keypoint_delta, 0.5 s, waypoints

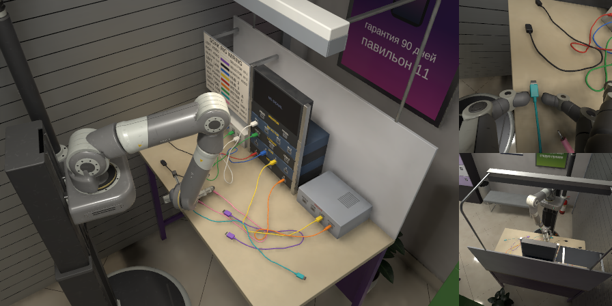R -209 1329 1164, -17 69 70, 92 -14 36, 19, tips 0 -22 157, 30 125 157, 0 20 160, -30 125 156. Camera 1338, 0 69 73, 100 0 0

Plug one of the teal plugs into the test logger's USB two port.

R501501500512498504488502495t500506500i500499501m500492500r500499501
